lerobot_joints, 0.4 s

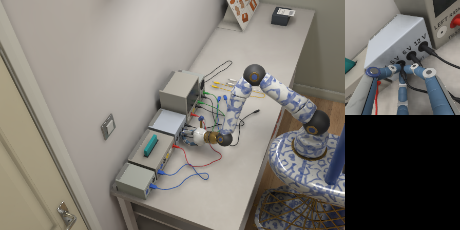R joints 9 56 36 117 32 -68 121, 651 117 868, 91 -12 -40, -42 -37 -83, 6, tips 0 -12 145, 8 7 144, -9 6 144. Torso joints 512. Base. Camera 68 1230 2287, 35 -61 -71, -90 -43 -8
{"j1.pos": 8.5, "j2.pos": 55.6, "j3.pos": 35.8, "j4.pos": 117.2, "j5.pos": 31.7, "j6.pos": -67.5, "j7.pos": 120.7, "grip.pos": 4, "thumb_x.pos": 0.0, "thumb_y.pos": -12.2, "thumb_z.pos": 144.6, "index_x.pos": 8.0, "index_y.pos": 6.8, "index_z.pos": 143.5, "middle_x.pos": -9.0, "middle_y.pos": 6.0, "middle_z.pos": 144.1, "t1.pos": 512.3, "forward.pos": 0.0, "left.pos": 0.0, "turn_left.pos": 0.0}

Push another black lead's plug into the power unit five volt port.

{"j1.pos": 8.7, "j2.pos": 56.2, "j3.pos": 35.4, "j4.pos": 115.5, "j5.pos": 31.0, "j6.pos": -66.1, "j7.pos": 120.2, "grip.pos": 7, "thumb_x.pos": 0.0, "thumb_y.pos": -1.6, "thumb_z.pos": 139.1, "index_x.pos": -18.7, "index_y.pos": -3.8, "index_z.pos": 124.7, "middle_x.pos": 19.0, "middle_y.pos": -3.9, "middle_z.pos": 124.1, "t1.pos": 512.2, "forward.pos": 0.0, "left.pos": 0.0, "turn_left.pos": 0.0}
